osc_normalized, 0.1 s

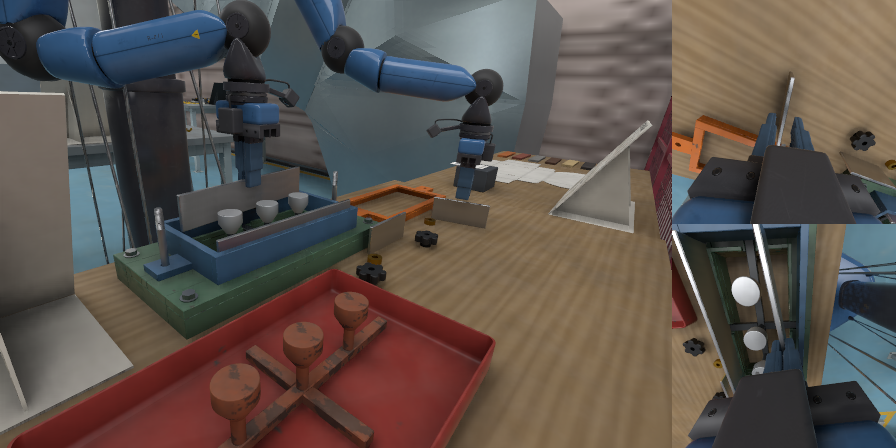R 309 -68 132, 0 0 -100, -100 -5 0, 6. L 562 347 77, 0 0 -100, 18 -98 0, 24. Base. Camera 754 -464 279, -52 78 -36, 82 57 5

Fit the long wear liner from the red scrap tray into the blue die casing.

[-0.033, 0.003, -0.022, -0.001, 0.000, -0.046, 1.00, 0.000, 0.000, 0.000, 0.000, 0.000, 0.000, 0.49, 0.000, 0.000, 0.000]
